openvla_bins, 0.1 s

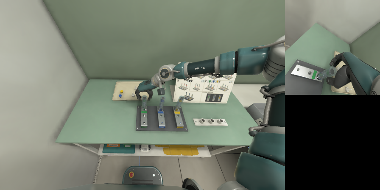R 11 19 582, 0 65 76, -98 -17 14, 38, tips 13 20 125, 24 73 125, 6 74 125, -10 42 58, -22 41 52. Base. Camera 1478, 0 -64 -77

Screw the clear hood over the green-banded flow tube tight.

128 128 128 129 125 125 106 128 128 128 128 128 128 128 128 128 128 129 130 129 127 130 128 128 128
